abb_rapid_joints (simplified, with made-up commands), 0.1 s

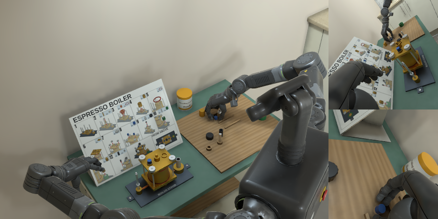R joints 88 76 -119 84 111 -21 -26, 467 -481 32, 0 -1 -100, 95 31 0, 23, tips 15 28 124, 23 66 126, 6 66 125, -10 40 66, -21 39 60. L joints 78 22 -45 30 103 -99 -88, 596 193 209, -4 -28 -96, 10 95 -28, 96, tips 15 12 123, 21 -106 124, 4 -106 125, -13 -107 122, -28 -104 102. Torso joints 291. Base. Camera -147 727 1281, 45 -60 -66, -83 -56 -6
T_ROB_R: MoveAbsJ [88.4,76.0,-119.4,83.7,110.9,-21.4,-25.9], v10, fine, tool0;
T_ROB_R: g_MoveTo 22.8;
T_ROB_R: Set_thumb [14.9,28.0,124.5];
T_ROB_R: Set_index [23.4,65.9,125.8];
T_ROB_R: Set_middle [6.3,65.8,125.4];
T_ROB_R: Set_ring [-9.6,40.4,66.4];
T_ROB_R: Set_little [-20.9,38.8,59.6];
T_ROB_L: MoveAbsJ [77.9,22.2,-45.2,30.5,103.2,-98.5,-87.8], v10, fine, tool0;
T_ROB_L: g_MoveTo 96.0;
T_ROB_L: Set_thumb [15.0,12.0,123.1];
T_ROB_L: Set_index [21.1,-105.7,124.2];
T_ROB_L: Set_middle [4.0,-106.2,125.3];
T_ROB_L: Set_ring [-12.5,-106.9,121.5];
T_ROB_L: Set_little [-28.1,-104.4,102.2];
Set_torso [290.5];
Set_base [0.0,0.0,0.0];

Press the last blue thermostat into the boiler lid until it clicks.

T_ROB_R: g_MoveTo 12.1;
T_ROB_R: Set_thumb [14.9,34.0,124.5];
T_ROB_R: Set_index [23.4,59.9,125.8];
T_ROB_R: Set_middle [6.3,60.8,125.4];
T_ROB_R: Set_ring [-9.7,40.5,66.7];
T_ROB_R: Set_little [-21.5,38.8,59.6];
